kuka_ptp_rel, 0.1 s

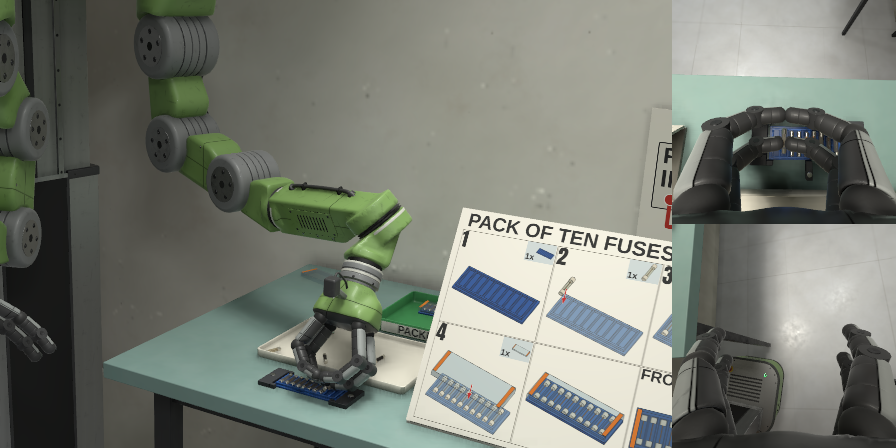R joints 58 -43 42 121 88 -138 93, 321 -320 56, 53 20 -82, 15 -98 -13, 126, tips 18 -74 147, 18 74 147, -18 74 147, -18 -74 147. L joints -6 7 58 32 66 -104 50, 599 7 21, 10 -56 -82, -98 -18 1, 0, tips 18 7 130, 18 -6 130, -18 -8 131, -18 9 131. Torso joints 649. Base. Camera 1387 -953 590, -61 75 -26, 77 64 4

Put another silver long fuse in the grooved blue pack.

L: PTP_REL {A1 0.22, A2 -0.06, A3 0.10, A4 -0.02, A5 0.13, A6 -0.20, A7 -0.07}
L: GRIP(0.4)
